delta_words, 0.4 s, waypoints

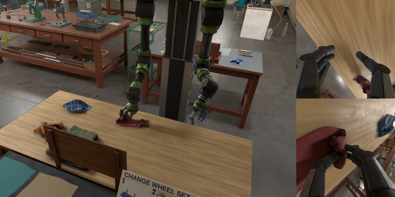R -151 983 1336, -59 76 27, -69 -65 33, 3, tips 0 -15 144, 12 5 147, -12 5 147. L 327 859 1132, 0 100 0, -78 0 -62, 52, tips 0 35 145, 12 -34 146, -12 -35 146. Base. Camera 1832, 2 53 85, 100 -3 0

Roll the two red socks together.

R right 11 down 3 near 7 tipaway 5 ccw 5 tipleft 10 close 3t500528485i500477487m500478487 L right 1 close 1t500500500i500499500m500500500 B500501500
